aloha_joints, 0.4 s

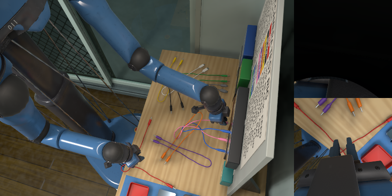R joints 1 -25 120 14 -84 -52, 319 -167 96, 19 23 -95, 78 -63 0, 20. L joints -16 26 63 -6 -70 17, 643 76 102, 33 0 -94, 0 -100 0, 11. Torso joints 801. Base. Camera 599 -380 1156, -27 41 -87, 95 28 -16
[-0.278, 0.451, 1.102, -0.097, -1.226, 0.295, 0.11, 0.017, -0.440, 2.091, 0.240, -1.466, -0.907, 0.21, 0.801, 0.000, 0.000, 0.000]

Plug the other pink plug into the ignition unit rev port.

[-0.272, 0.497, 1.027, -0.099, -1.189, 0.291, 0.00, 0.016, -0.434, 2.084, 0.239, -1.469, -0.906, 0.21, 0.801, 0.000, 0.000, 0.000]
